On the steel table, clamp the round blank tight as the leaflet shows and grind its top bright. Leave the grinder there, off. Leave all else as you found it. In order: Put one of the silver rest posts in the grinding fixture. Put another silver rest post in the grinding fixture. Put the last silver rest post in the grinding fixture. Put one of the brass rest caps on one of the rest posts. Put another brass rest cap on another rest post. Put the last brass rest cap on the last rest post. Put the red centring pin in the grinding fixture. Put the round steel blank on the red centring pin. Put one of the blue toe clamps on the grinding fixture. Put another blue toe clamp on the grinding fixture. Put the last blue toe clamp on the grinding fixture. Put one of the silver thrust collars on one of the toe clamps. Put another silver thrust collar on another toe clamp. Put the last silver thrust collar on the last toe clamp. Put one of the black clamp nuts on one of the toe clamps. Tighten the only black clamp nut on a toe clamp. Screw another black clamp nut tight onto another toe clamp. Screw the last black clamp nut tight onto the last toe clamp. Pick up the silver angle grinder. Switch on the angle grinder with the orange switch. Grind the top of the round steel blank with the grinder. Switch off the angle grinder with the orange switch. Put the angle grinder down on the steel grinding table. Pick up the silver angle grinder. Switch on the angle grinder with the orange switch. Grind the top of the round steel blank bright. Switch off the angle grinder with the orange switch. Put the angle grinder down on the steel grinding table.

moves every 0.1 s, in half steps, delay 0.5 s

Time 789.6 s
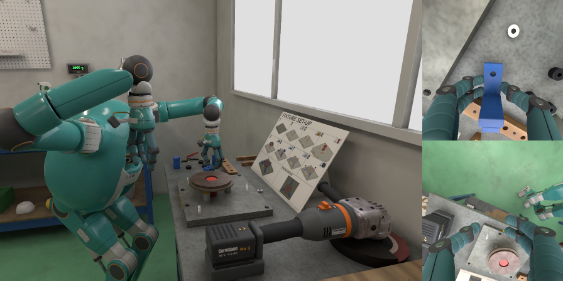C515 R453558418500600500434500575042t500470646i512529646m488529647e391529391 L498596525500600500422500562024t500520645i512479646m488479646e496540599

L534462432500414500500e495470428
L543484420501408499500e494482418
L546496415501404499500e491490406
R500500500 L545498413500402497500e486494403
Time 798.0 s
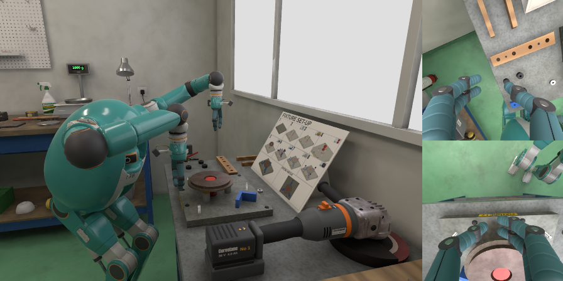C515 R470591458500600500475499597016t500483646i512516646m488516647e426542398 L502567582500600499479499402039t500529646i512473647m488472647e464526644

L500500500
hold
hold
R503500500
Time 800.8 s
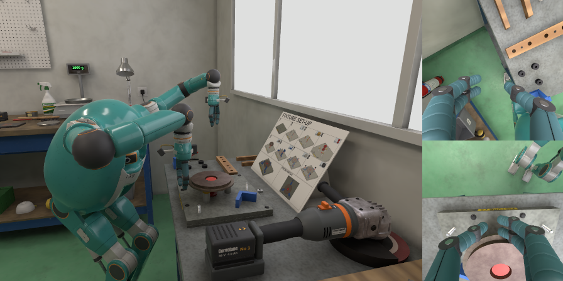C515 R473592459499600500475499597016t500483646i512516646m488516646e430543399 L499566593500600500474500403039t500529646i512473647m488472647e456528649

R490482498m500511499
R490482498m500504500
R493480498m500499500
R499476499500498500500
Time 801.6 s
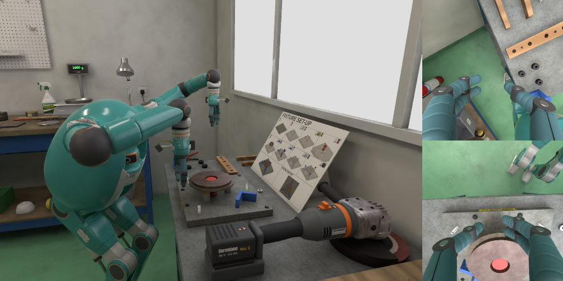C515 R472587458500600500475500597032t500475646i512524647m488526647e428541399 L499566593500600500475500403039t500529646i512473647m488472647e456528649

R525484477519414491500
R526486475521408491500
R528486474523406495500e497512497
R527486477523406498500e521514508
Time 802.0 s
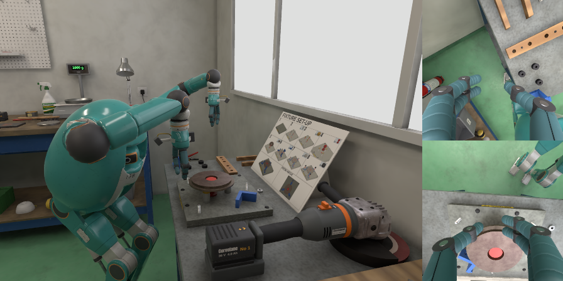C515 R473580457502600504459498591032t500475646i512524647m488524647e427539399 L499566593500600500475500403039t500529646i512473647m488472647e456528649

R529486478524404502500e543516520
R529488478522404506500e552498528
R527486480520408509500e557470540 Le497496500
R525486482518416510500e557460545 L500500500e499498499
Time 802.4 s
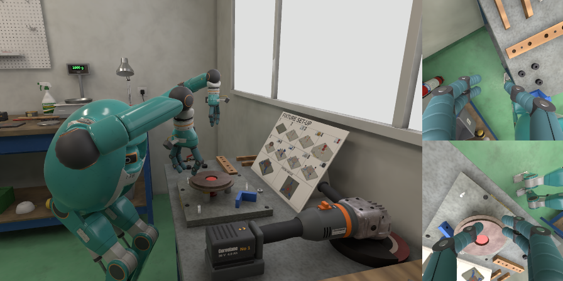C515 R479576452499597523408490538032t500475646i512524647m488524647e423542396 L499566593500600500474500403039t500529646i512473647m488472647e456528649

R520490486514438509500e547466541 Le501502499
R513492490508460506500e530464532
R506496494503480503500e514476517
Re501492504
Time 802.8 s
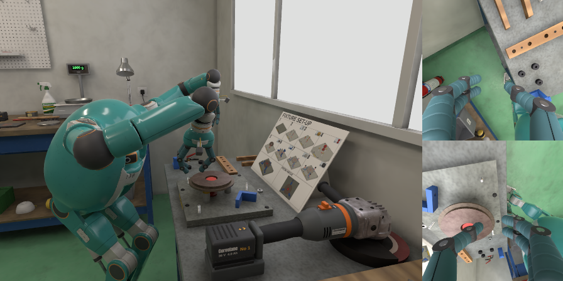C515 R485573447475592532406486468032t500475646i512524647m488524647e433541402 L500566593500600500475500403039t500529646i512473647m488472647e455527649

hold
hold
hold
B500498503
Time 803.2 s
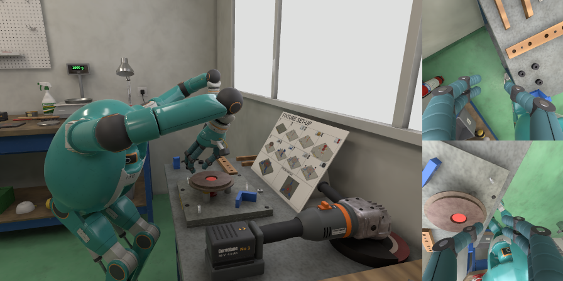C515 R487571445460588528423485438032t500475646i512524647m488524647e440535408 L500566593500600500475500403039t500529646i512473647m488472647e456528649

B501494508
B502489513
B503485518
B504482523
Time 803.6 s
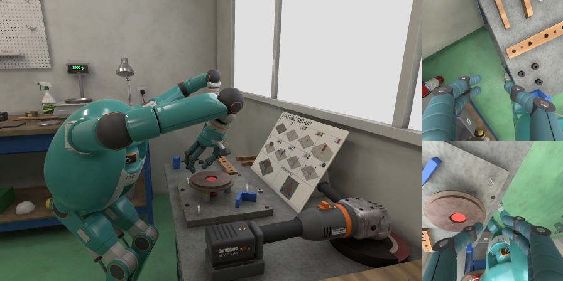C515 R487571445460588527423485437032t500475646i512524647m488524647e440534409 L499566593500600500474500403039t500529646i512473647m488472647e456528649

B505478528
B505475533
B506472537
B506470540
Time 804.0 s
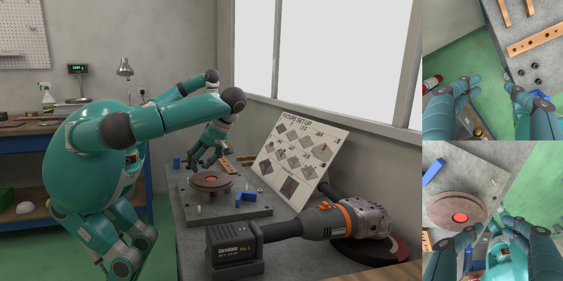C515 R490571445459588526426485435032t500475646i512524647m488524647e444534407 L497566593500600499478499402039t500529646i512473647m488472647e451528648

B507467543
B508465545
B508464547
B508463548
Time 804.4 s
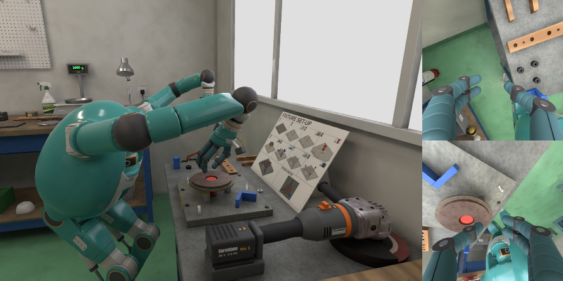C515 R498571445457588522433485428032t500475646i512524647m488524647e456534403 L490566593500600499488499401039t500529646i512473647m488472647e439528643

B508463549
B509463549
B509463548
B508464547
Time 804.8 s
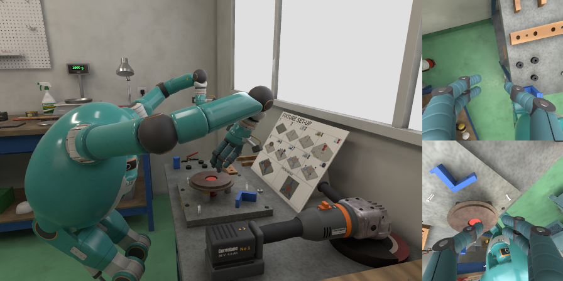C515 R507571446455588516442485420032t500475646i512524647m488524647e468534400 L481566592500600499500499400039t500529646i512473647m488472647e427528637

B507466545
B507468542
B506470539
B506472536
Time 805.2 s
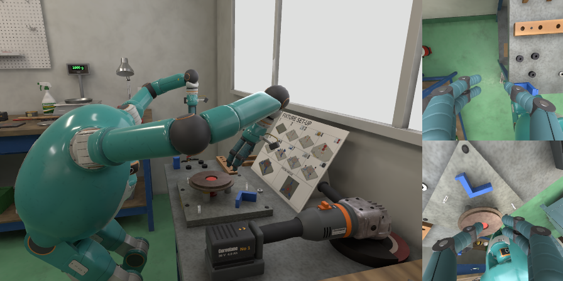C515 R518571449453588509454485412032t500475646i512524647m488524647e487534398 L471566590500600499515499401039t500529646i512473647m488472647e410528626

B505475532
B504479528
B504483523
B503486518
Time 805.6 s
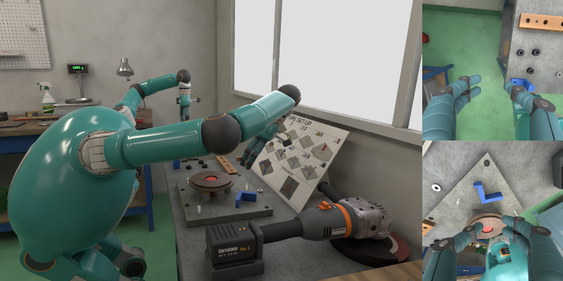C515 R527571453452588503466485407032t500475646i512524647m488524647e504534398 L462566586500600500528499404039t500529646i512473647m488472647e397528614

B502490512
B501495507
hold
hold
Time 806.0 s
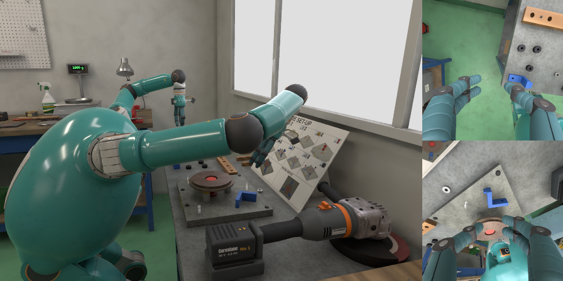C515 R534571457452588499475485404032t500475646i512524647m488524647e516534400 L456566583500600500537500407039t500529646i512473647m488472647e388528604

hold
hold
R497510497503500500500
R493522496504502499500e494498476
